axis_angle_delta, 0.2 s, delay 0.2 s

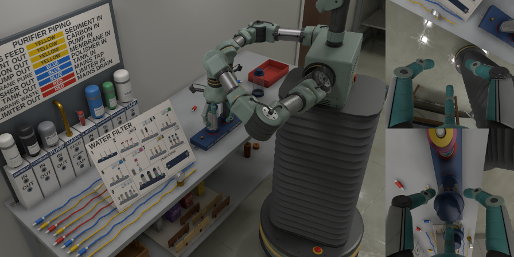R 461 69 967, 0 -1 -100, -63 77 -1, 64, tips 0 -40 147, 34 20 147, -35 20 147. L 346 434 1121, 1 0 -100, 64 -77 1, 69, tips 0 43 147, 37 -21 147, -37 -21 147. Base. Camera -178 1556 2017, 39 -69 -60, -89 -45 -6

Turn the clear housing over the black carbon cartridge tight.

right position: 0.0 0.0 0.0; rotation: 0.00 0.00 1.00 57.2; gripper: 6.4; thumb: 0.0 0.0 0.0; index: 0.0 0.0 0.0; middle: -0.1 0.1 0.0
left position: 0.0 0.0 0.0; gripper: 7.0; thumb: 0.0 0.0 0.0; index: 0.0 0.0 0.0; middle: 0.0 0.0 0.0
base: 0.0 0.0 0.0
